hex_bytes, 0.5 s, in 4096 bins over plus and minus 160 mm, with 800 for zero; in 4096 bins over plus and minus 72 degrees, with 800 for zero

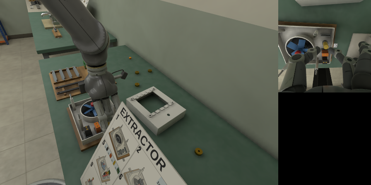R -107 426 397, 5 100 -6, 52 -8 -85, 24, tips 0 -26 176, 30 111 168, 0 22 179, -30 111 168. Base. Camera 511, 3 63 78, 100 -5 0

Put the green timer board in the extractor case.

8693E4599808858699CFE80080080080088179A8008008008008867A2800800800
